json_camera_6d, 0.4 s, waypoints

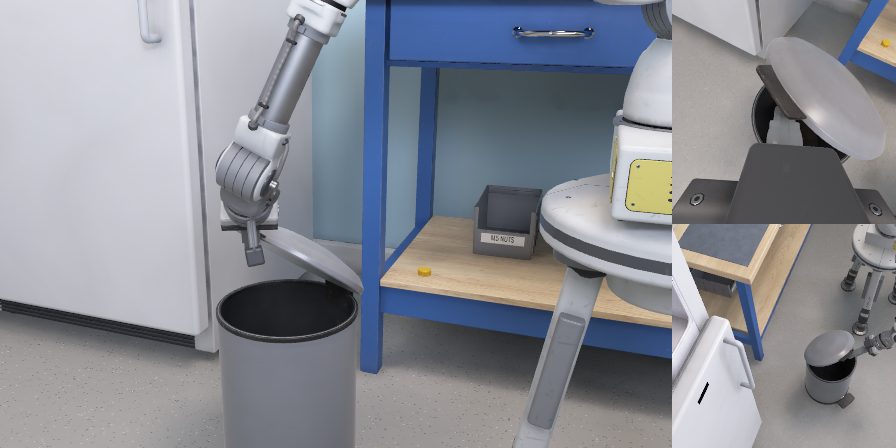R -134 32 1095, -9 41 91, 99 -2 10, 0. Camera 607, 0 -95 -31
{"arm": {"position": [-0.134, 0.032, 1.095], "rotation": [-0.061, -0.913, 0.402, 0.995, -0.021, 0.103], "gripper": 0.000}}

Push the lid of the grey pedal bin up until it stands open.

{"arm": {"position": [-0.087, -0.045, 1.118], "rotation": [0.018, -0.846, 0.532, 1.000, 0.010, -0.017], "gripper": 0.000}}
